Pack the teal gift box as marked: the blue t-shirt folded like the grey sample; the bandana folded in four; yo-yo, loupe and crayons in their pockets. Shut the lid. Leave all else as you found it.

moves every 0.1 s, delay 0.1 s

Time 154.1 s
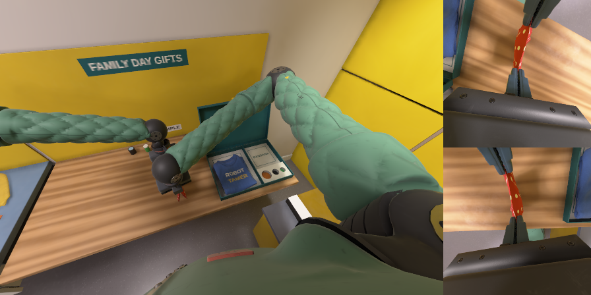C548 R451648320490598518588500548003e553565384 L440648341510598482413500451002e331547296 E482548

R520488511501488499500 L513489504500488499500e504498505
R523488512501487499500 L516487506501487499500
R526488514500487500500e542480496 L517487507501486500500
R529487516500486500500 L519487508501486500500
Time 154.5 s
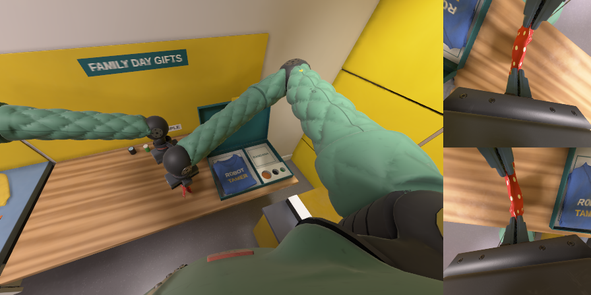C548 R459644324488598517578499563003e565559384 L445644343514598485423501437002e332545298 E482548

R530488517501486499500 L520488508501486499500
R530489517501486499500 L521489508501486499500
R530492518501486499500 L521492508501486499500e513498514
R529495518501487499500 L521494509501486499500
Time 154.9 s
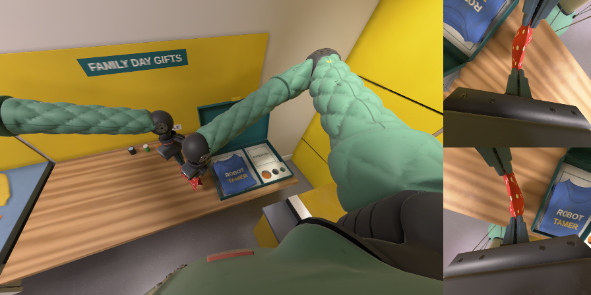C548 R471639332485598515563498578003e584550380 L453639346518598489438503422002e335544301 E482548

R530497518501487499500e544489484 L522496510501487499500
R530498519502488499500e543491483 L524498510502487499500
R533499520503488499500e545494480 L527499511503487499500
R535499522504488499500e549493478 L530499513504487499500
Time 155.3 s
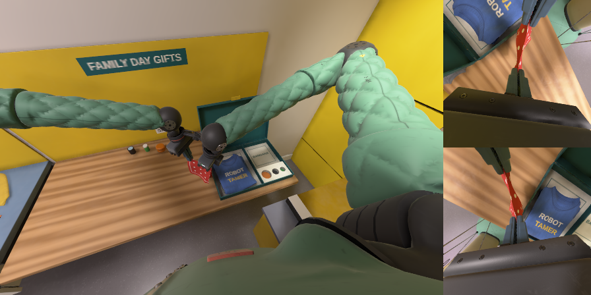C548 R483637340483598514547496588003e604545374 L462637351520598495454505411002e341542307 E482548

R538500523504488499500e550495474 L533500513504488500500
R538499525503488499500e551496471 L535498514503488500500
R540499526503489499500e551500467 L537498515503487499500
R540498527504489499500e548498466 L538498517504487499500
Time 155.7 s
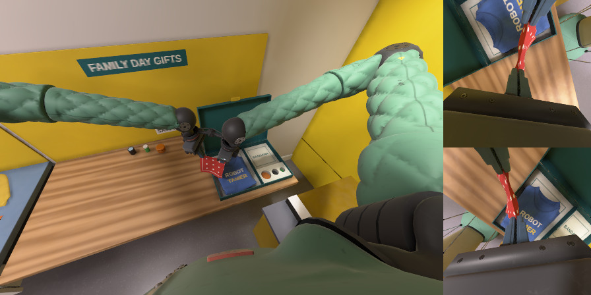C548 R499639350482597515530491595003e625543362 L475638357521598503471509405002e351542317 E482548

R539498526504488499500 L538499517504488499500
R538498526503488499500 L537498517504488499500
R538500527503489499500 L537500516503488499500e537506523
R537499527503489499500e536514465 L537499517503488499500
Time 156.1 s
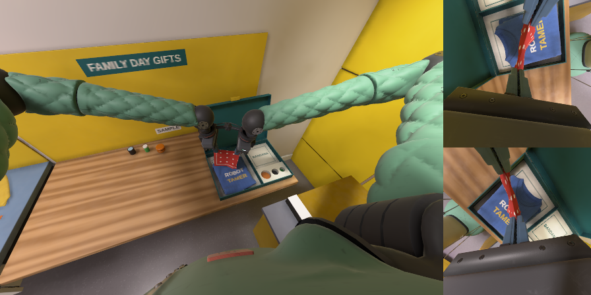C548 R515638362479597516513486598003e645543346 L491638365521597512489514402002e364544327 E482548

R535499526503489499500e531514468 L536498517503488499500
R534499525503489499500 L534498516503488499500
R530498524503490499500 L530499515503489499500
R526498522503491499500 L527498514504490499500
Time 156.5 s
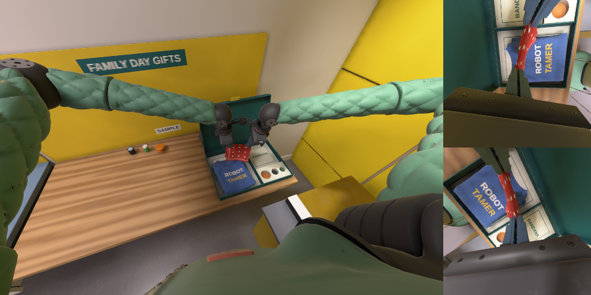C548 R531639374477596517497482598003e658548331 L507638372519596519507518402002e379544335 E482548

R524499521504493500500 L524499515504492500500
R523500522505495501500 L524500516505495501500
R523502522505497501500 L524502516505496501500e535505512
R523504523505497501500 L524504518505496501500e535506511
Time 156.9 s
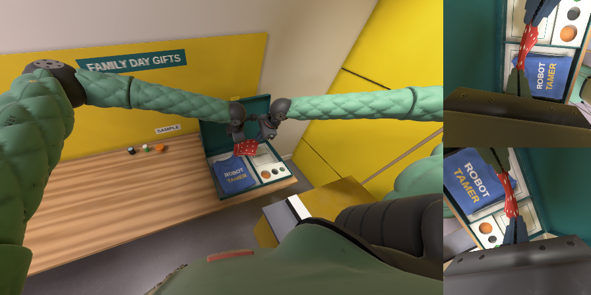C548 R542639384475595519486477596003e665551321 L518638379516595526519523404002e392546340 E482548

R522506523505497501500 L522506519505495501500e535508510
R521507523505497501500 L521508519505495501500
R519506522505497501500 L520505520505496501500
R519508521505497500500 L519507519505496501500
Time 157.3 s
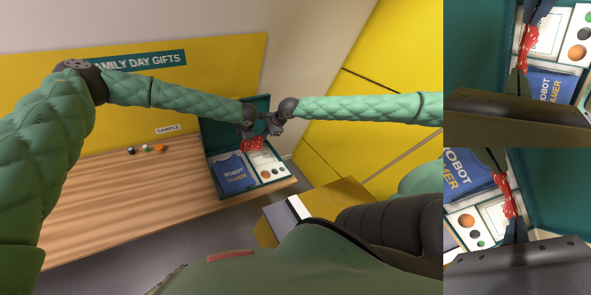C548 R551642394473593524482470594003e668553316 L528641388512593533525530408002e404548344 E482548

R517507520505497501500 L518507517505496500500
R515506518504497501500 L516506516505497500500
R513506515504498501500 L513505514504497501500
R510505512504498500500 L511505511503497501500e525508504
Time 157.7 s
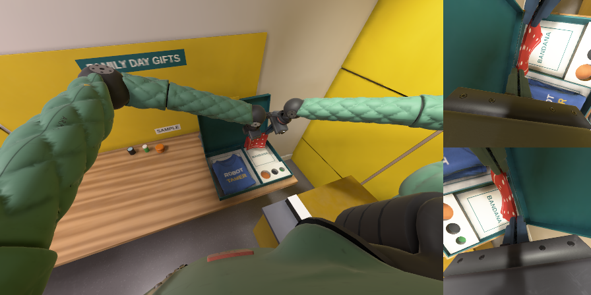C548 R559646403470591528478464591003e669554313 L536645396510591540529536411002e414551346 E482548

R507503507503498500500 L507503507503497500500
R504500504502498500500 L504501504503498500500
R501499501
R499498500501500500500 L499498500501499500500
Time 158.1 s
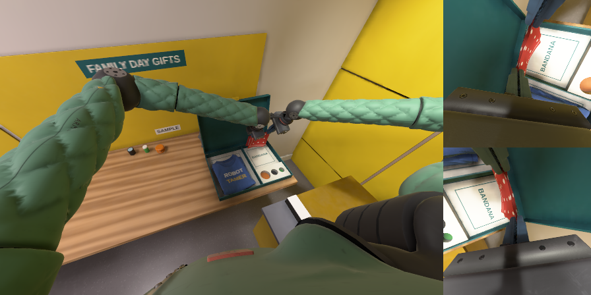C548 R562649407469590531476461589003e669555312 L539648400507590544532540414002e420553346 E482548

hold
hold
R500498498
L500498498
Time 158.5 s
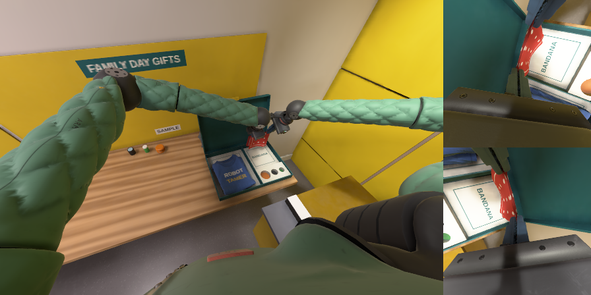C548 R562649408469589532476460588003e669555312 L539648400507589545533540415002e421553346 E482548

R499498497 L499498498
R498497497 L498498497
hold
R499498498
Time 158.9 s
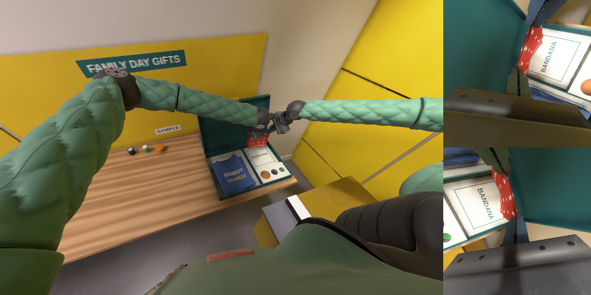C548 R562648407469589532476460588003e669555312 L539648400507589545533540415002e420553346 E482548

hold
hold
hold
hold
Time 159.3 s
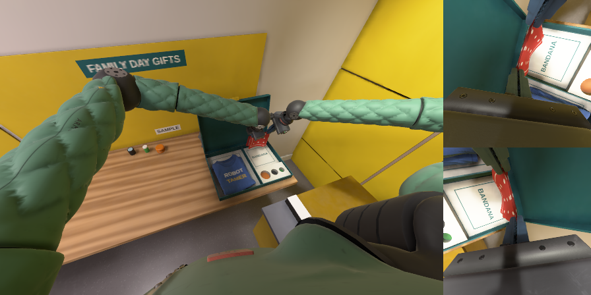C548 R562648407469589532476460588003e670555312 L539648400507589545533540415002e420553346 E482548

hold
hold
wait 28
R500500498 L500499498
R500501498 L500501498501500501500
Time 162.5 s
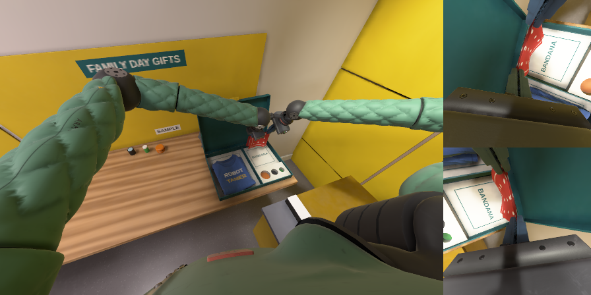C548 R562648407469589532476460588003e670555312 L539648400507589545533540415002e420553346 E482548

R500504498501500501500 L500504498
R500506498 L500506498501500500500
R500507498 L500507498
R500506498501500500500 L500506499501500500500
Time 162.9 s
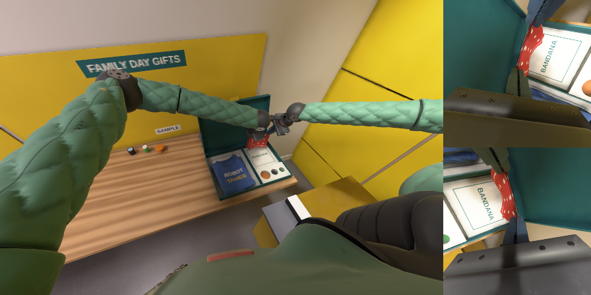C548 R562651407468589533476459588003e670555312 L540651400506589545533541415002e421555347 E482548

R499505501 L499505501
R498503504 L498504503
R497503505 L497504505
R497503505 L497504505
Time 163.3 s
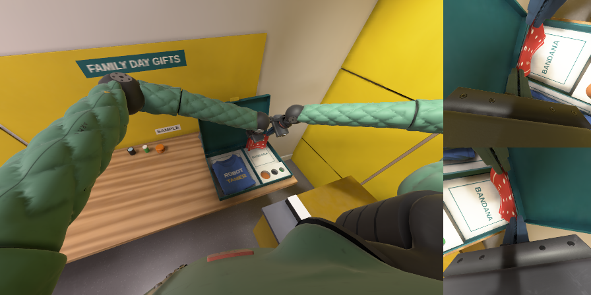C548 R562654408468589533476458588003e669556313 L539653401506589546533542415002e422557347 E482548

R498503502 L498504501
R499503498 L499503498e509505501
R501504495 L500503496
R501503494 L501502495
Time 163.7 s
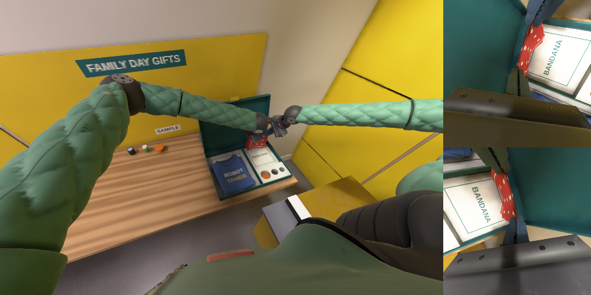C548 R562655409468589533476458588003e668555315 L539655402506589546533542415002e422557346 E482548

R501502493 L501502493
R501502493 L501502492
R502501492 L502502491
R502501490501500500500 L503501490501500500500
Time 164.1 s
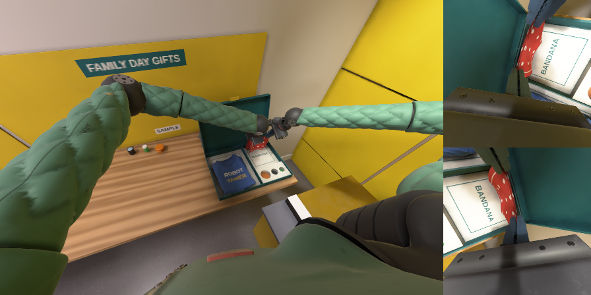C548 R563657407468589533476458588003e668556314 L540657400506589546533542415002e422558347 E482548

R503501488 L503501489
R503501487 L503501488
R503501487501500500500 L503502488501500501500
R502503488 L502502488
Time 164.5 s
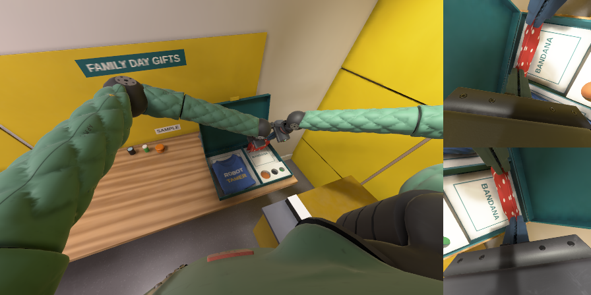C548 R564658402468588534476457587003e670557310 L541658395506588547533543416002e423559347 E482548

R502505488501500501500 L503505487
R503507488501500501500 L503507488501499500500e509508500
R504510487502500500500 L503510487502499500500e511509500
R503510487502500500500e501504498 L503510487502500501500e512509500
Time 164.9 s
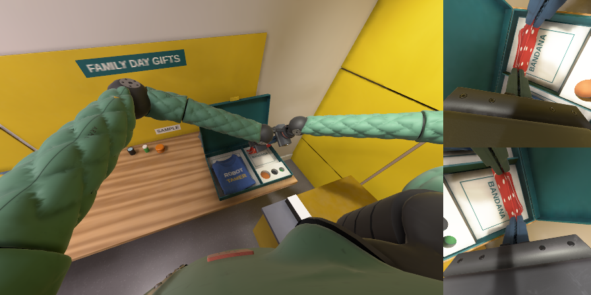C548 R566662398467587536477456587003e672558307 L543661391505587548533544417002e425561347 E482548

R502509488 L503510488502500501500e510511500
R501506492501500501500 L502505493e508508500
R500502496 L500502496
hold
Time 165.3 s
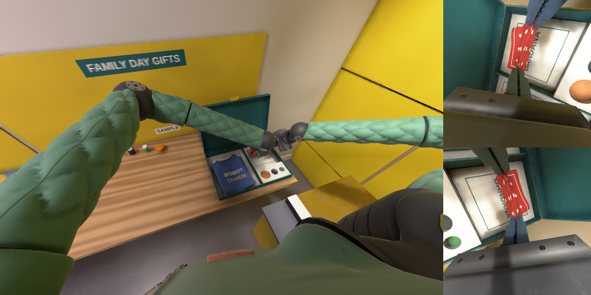C548 R566665394466586538477454586003e673559304 L544665387504586550532546418002e427562347 E482548

hold
R499498498
hold
hold
hold
L499498499
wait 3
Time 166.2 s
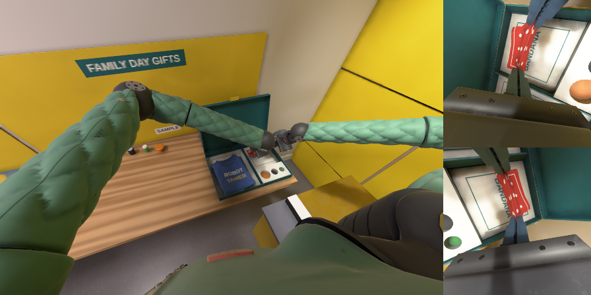C548 R567665394466586537477454586003e673559304 L544665387504586550532546418002e428562347 E482548

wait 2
R500500497 L500500497501500500500
R501502495501500500500 L500502495
R501504492 L501504493501500500500
R502506490501500500500 L502506491
R503507489502501500500 L503508489501500501500
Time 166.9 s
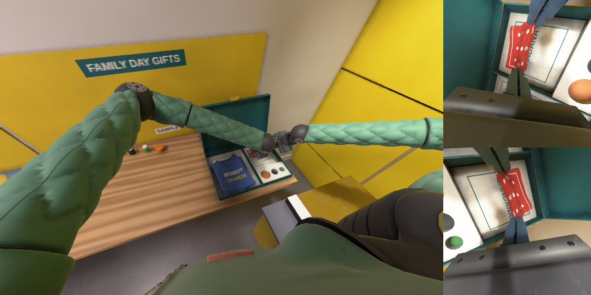C548 R567667393466586538477453585003e674559303 L544666386504586551532547418002e428563347 E482548

R503508489 L503509488502500501500
R503509489501500501500 L503509488
R502509489501500501500 L502509489501500500500e504521498
R502508489502500500500 L502508490502500500500e502527497
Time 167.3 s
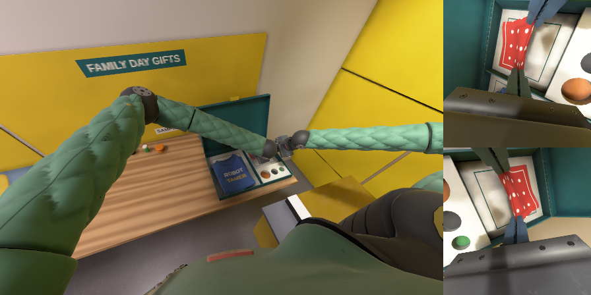C548 R568671389466585540478451585003e674560301 L545671382503585553532549419002e430567347 E482548

R501508490 L502508490e504525497
R502509490501500500500 L502508490e505521497
R502509490501500501500 L503509491501499500500e509515498
R502508491501500501500 L502509491502499501500
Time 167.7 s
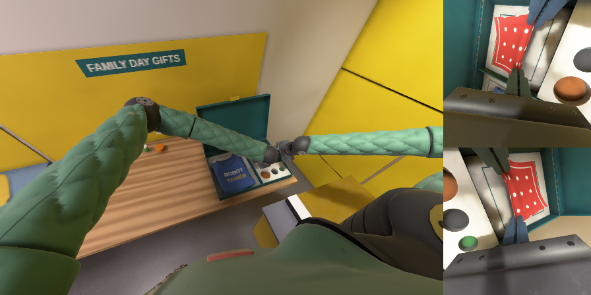C548 R570675385465584542478450584003e675560300 L547675378503584554532550420002e430575346 E482548

R502507492501500500500 L502507492502500501500
R501505494501500500500 L501505494e503515497
R500503496501500500500 L500503496e501516497
R499501497 Le501514497
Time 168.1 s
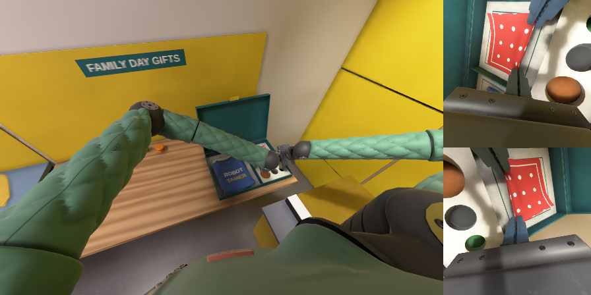C548 R570679382465583543479448583003e675561299 L548678375502583556532552421002e431579345 E482548

L499499498501500500500
hold
hold
L500498499
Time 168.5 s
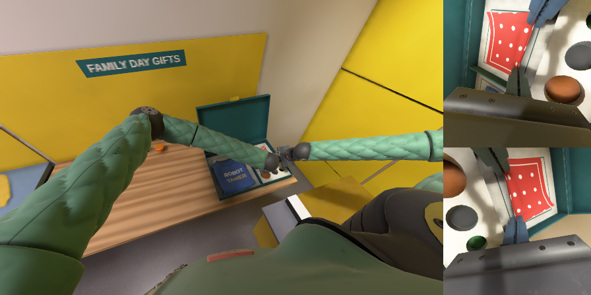C548 R571679382465583543479448583003e675561300 L548680375502583556532553421002e431582345 E482548

hold
R499499499
hold
R499499499
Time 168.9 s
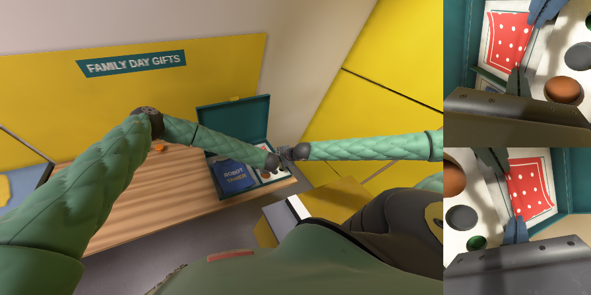C548 R571680382465583543479448583003e675561300 L548679375502583556532553421002e431582345 E482548

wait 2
R499498499
hold
R499498499501500500507 L499498499500500500507
L499497499
R499497498500500500515 L499497499500500500516
R499496498 L500496498
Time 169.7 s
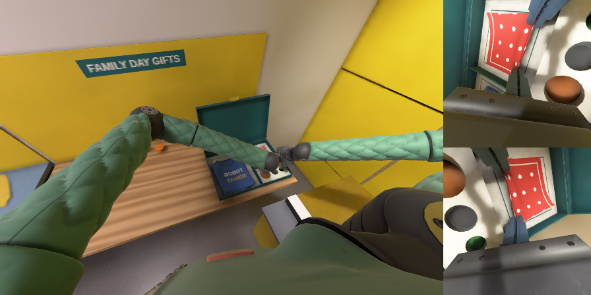C548 R570680382465583544479447582006e675561300 L548679375502583556532553421002e431582345 E482548

hold
hold
hold
hold
R501494497499500499500 L500494497499500500500
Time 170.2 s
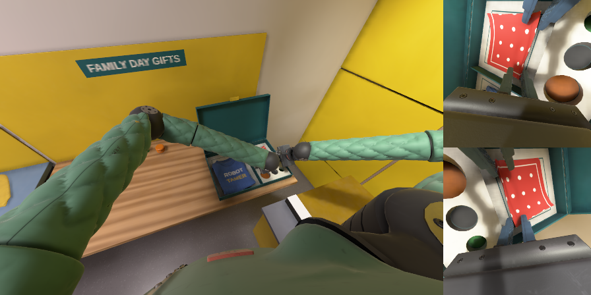C548 R570679382465583543479448583018e675561299 L548679375502583556532552421018e431582345 E482548

R502490494498500499503 L500489493498500500503
R504484491498500499500 L500483490498500500500
R506480490498500498504 L500480488497500500504e500491502
R505478491497500498500 L499478489496500500500e499490502
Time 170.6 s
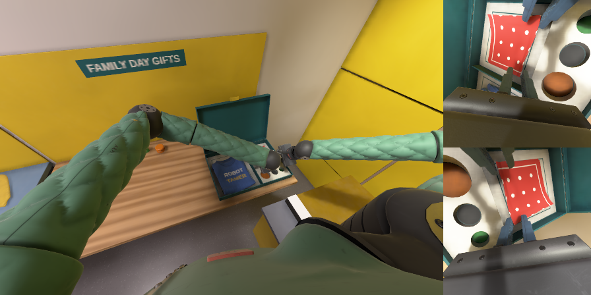C548 R572675380466584541479450584021e677560295 L548675372502584554532551420021e430580345 E482548

R504477493497500498500 L497478491496500499504e496492501
R502476497497499497500 L492480494495497498500e491493501
R501476501496499497503 L486482495494495498503e487496500
R500476503496500497500 L479481494493493498500e479496499
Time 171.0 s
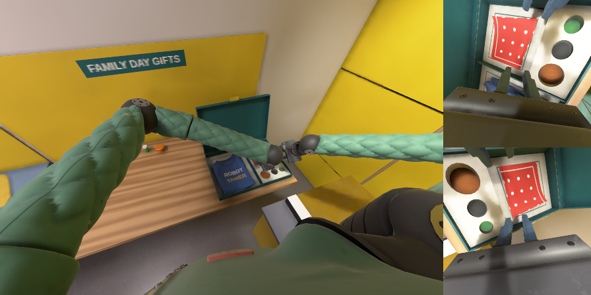C548 R574666378468587538477454586022e679559289 L547666369503587549534545417026e426575346 E482548

R500474505496500496500 L472480492492493497504
R499472506496500496500 L465481491492492497500
R498472507496500497500 L461483491492492498503
R498471508496500496500 L458484490491491497500
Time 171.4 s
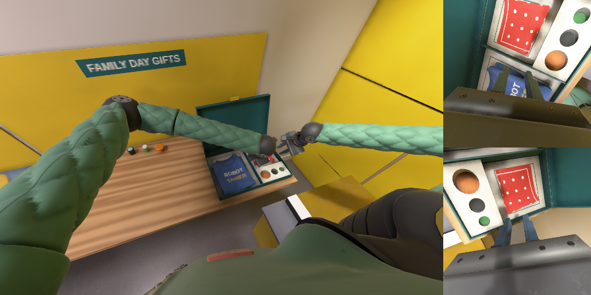C548 R574656380473591532474461588025e679558288 L536659367502592539544534417033e413572345 E482548

R498471509495500496504 L458486490491491497504e458499490
R497470510495500496500 L456489490491491497500e459497489
R497471510496500496505 L457492491491491497503
R497471510496500497500 L456495492493489498500
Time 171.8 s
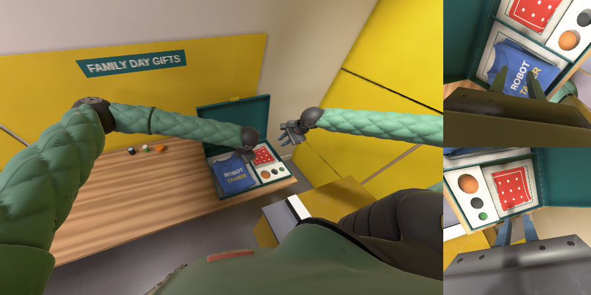C548 R574644384478594526472469591029e679557291 L518653363501596527556522420040e395571341 E482548

R496472509496500497500 L456496493495488499504
R495471509496500496500 L452497494496486499500
R493471509496500496500 L449497495496486499503e460501480
R491471509497500497500 L447498496496485499500e459499478
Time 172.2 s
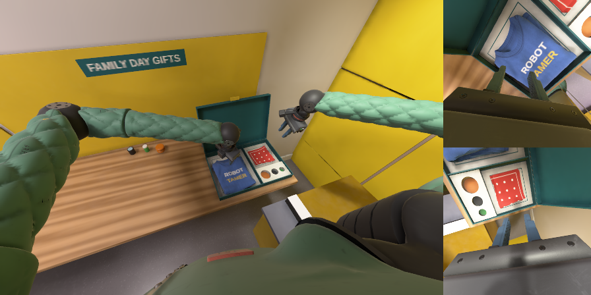C548 R572632389483596520471475592030e677556297 L499651360500598519570513430047e376572333 E482548

R489470509497500497500 L446498497496485499503e460499476
R488469509496500497500 L445498499496485499500e459500473
R486469510496500497500 L446498500496486499504e461500472
R484470510497500496500 L447499502496486499500e464501472
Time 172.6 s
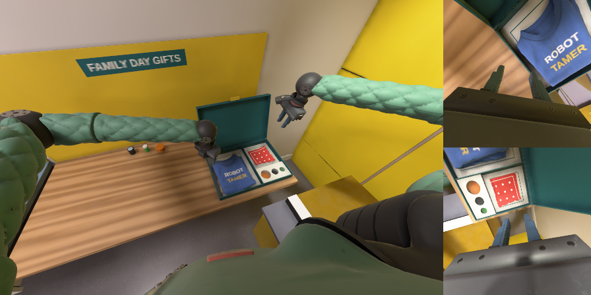C548 R569620393487598515470482594030e674554305 L476651360499599513584508446053e357571322 E482548

R482470509497500496500 L449498504496485499503e468501473
R482472508496500497500 L453498505496485499500e474501476
R482473508497500497500 L456498507497486499500e477499478
R481474508497500497500e481487530 L458499510498487499500
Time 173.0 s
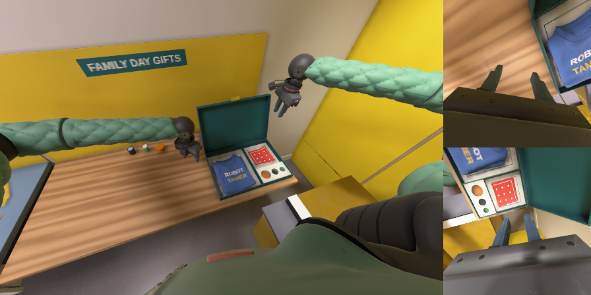C548 R562608398492599510469488594030e668551317 L455651362498600507593504465060e343571309 E482548

R482477507497500498500 L461499513498488499505
R482479506497500498500 L459500518499487500500
R483483504498500498500 L460501521499487500500
R483485504498500498500 L459502525499487500500
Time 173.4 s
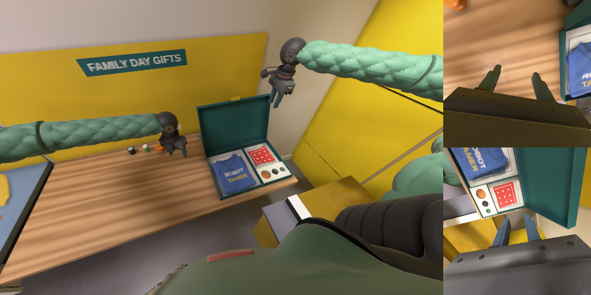C548 R555598401495600505469494595030e662546326 L438651368499600503599502483065e334570300 E482548

R483487504 L460502526499487499505e494500493
R482487503499500499500 L462503527500487499500
R480487502 L463503527500488500500
R479488502499500499500 L467504525499489500500
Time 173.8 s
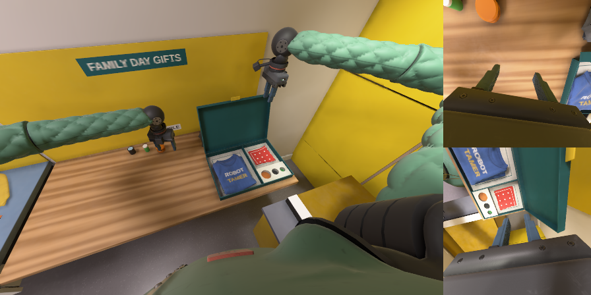C548 R548593404497600503469496595030e656543334 L422652380499600502600501503070e330569295 E482548

R478489502e479490522 L471503524499490500505
R478489502 L476504523500490500500
R479489501 L480504520500491500500
R479490500499500499500 L484506516500493500500
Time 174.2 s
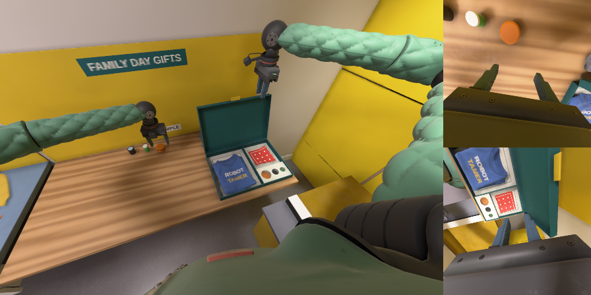C548 R539589405498600502469498595030e650539341 L409655391500600500598500518075e330571295 E482548

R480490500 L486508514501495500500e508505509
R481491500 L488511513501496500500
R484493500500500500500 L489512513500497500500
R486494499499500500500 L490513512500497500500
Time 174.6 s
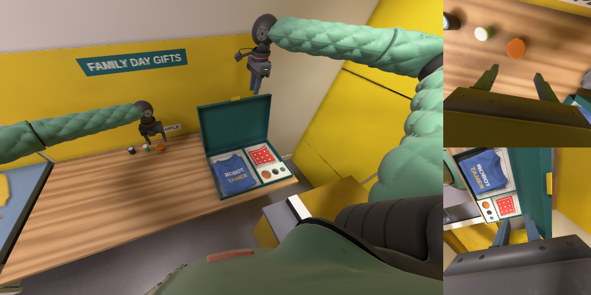C548 R531585406499600501469499595030e644536346 L403659397500600500596500527075e332572296 E482548

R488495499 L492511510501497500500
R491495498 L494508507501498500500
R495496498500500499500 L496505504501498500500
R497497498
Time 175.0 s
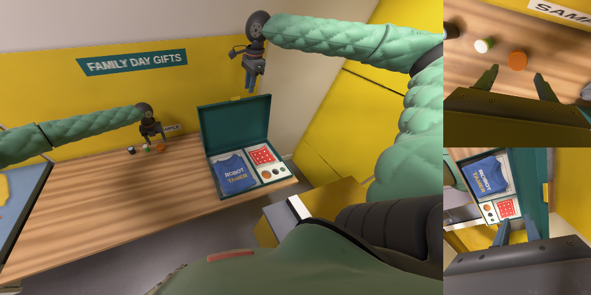C548 R526584406499600500469500595030e640535349 L400664402500600500595500530075e334576298 E482548

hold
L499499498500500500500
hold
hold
